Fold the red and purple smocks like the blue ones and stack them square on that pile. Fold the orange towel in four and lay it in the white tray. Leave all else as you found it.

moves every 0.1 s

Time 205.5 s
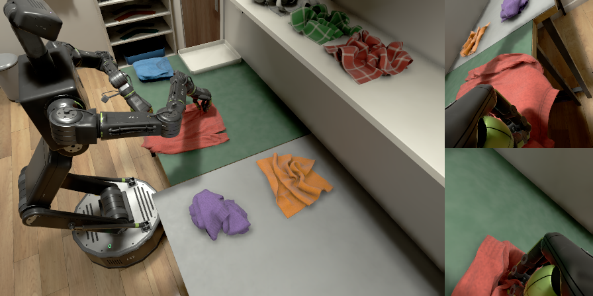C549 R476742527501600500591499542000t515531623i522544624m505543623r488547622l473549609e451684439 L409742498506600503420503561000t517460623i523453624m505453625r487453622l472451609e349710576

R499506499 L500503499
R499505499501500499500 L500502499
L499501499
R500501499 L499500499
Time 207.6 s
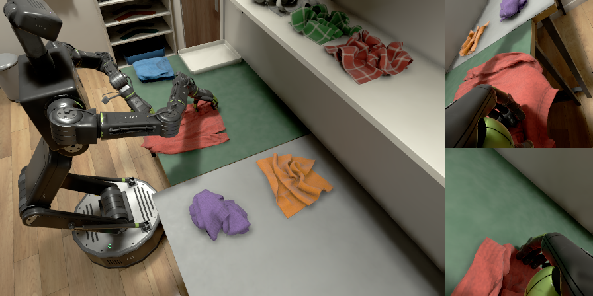C549 R479744529501600501591498542067t516504623i521586625m504586625r488586622l473588609e450686441 L409743498506600503420503560030t515476624i521431626m504431625r488431621l473429609e349711575

R502499500t500505501 L500499498
Rt500504501
R502499500t500504501
hold
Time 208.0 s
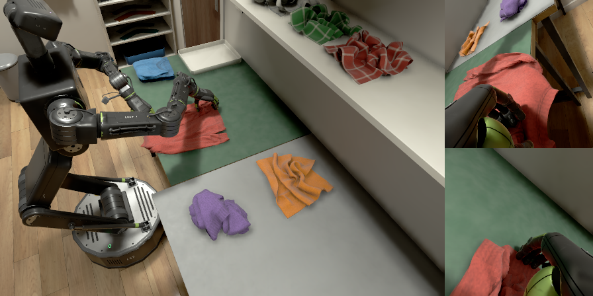C549 R480744529501600501591498542064t515507624i521586625m504586625r488586622l473588609e450685441 L409743498506600503420503560030t515476624i521431626m504431625r488431621l473429609e349711575

R501499500
R502499500t500503500
R502499500 L499499498
hold
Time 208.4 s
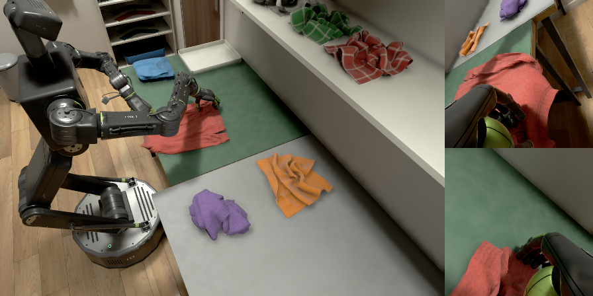C549 R481744530501600501591498542062t515508624i521586625m504586625r488586622l473588609e450685442 L409743498506600503420503560030t515476624i521431626m504431625r488431621l473429609e349711575

hold
L500500499
hold
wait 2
R500491499500500500500t500506500i500495500m500495500r500496500l500495500 L500490500500503502500t500504500i500496500m500496500r500495500l500496500
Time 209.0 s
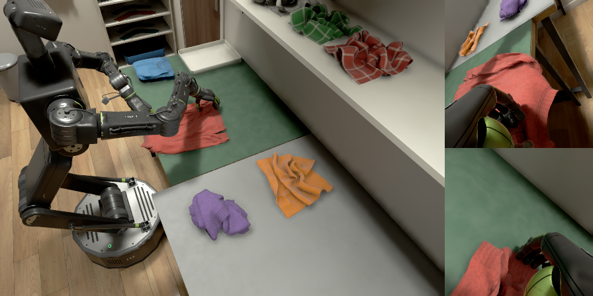C549 R480744529501600501591498542061t515509624i521585625m504585625r488586622l473588609e450685442 L409743498505600503421502561030t515476624i521431626m504431625r488430621l473428609e349711575

R501481499t500505500i500494500r500495500 L500480500500507504500t500516500i500484500m500484500r500484500l500484500
R502473499499500501500t500505500m500495500l500496500e504484500 L500471501500509505500r500486500
R502469497t500504500i500495500m500495500r500495500l500496500e505482498 L501466502500508506500r500490500l500490500
R501471492500498501500t500503500i500498500m500499500r500494500l500494500e507485491 L503469504500504504500
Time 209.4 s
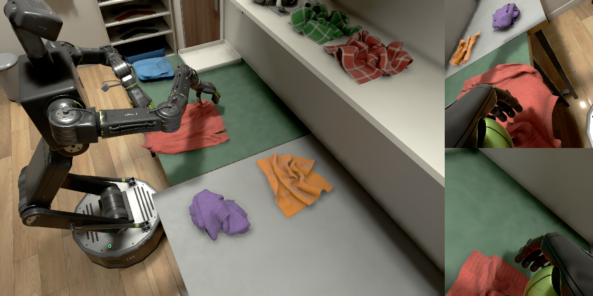C549 R481733529500600500590500543048t515515624i521578625m504578625r488579622l473581609e452680441 L409730499498600503428497570061t515491624i521415626m504415625r487415622l472412609e357704578

R501475484500495501500t501511499i500494500m500498500r500494500l500494500 L505475506499499501500
R501478474500491500500t500503500i500498500r500495500l500495500 L509478509499495500500
R501480465500487500500t501511498i500493499m500495499r500501500l500502500 L514480512500492499500
R501482458500484500500t499495500i500502500m500499500 L518483514499490499500
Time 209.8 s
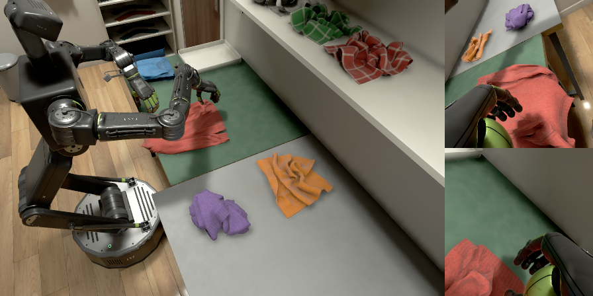C549 R482724517501600500583500556035t516524623i521573625m504576625r488575622l473578609e456675428 L414721504499600501423498563062t515492624i521415626m504415625r487415622l472412609e360699580

R501483454500482501500 L519485515499490499500
R500485454500482501500e502490447 L519486515500490499500
R498487456500483500500 L518487514500489499500
R496488459500484500500 L516488513500490499500
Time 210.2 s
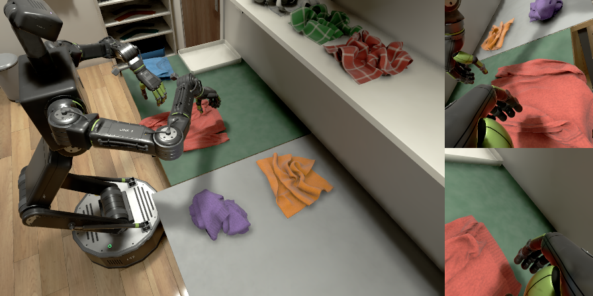C549 R482718497501600500565499576045t515517624i521577625m504577625r488577622l473579609e457672404 L423715510500600500413500550062t515492624i521415626m504415625r487415622l472412609e361695581

R495490462499486501500 L514489512500491500500
R493490464499486500500 L514490512500491500500
R491490465499486499500 L514491512501491500500
R490491465499487499500 L514491512501491500500
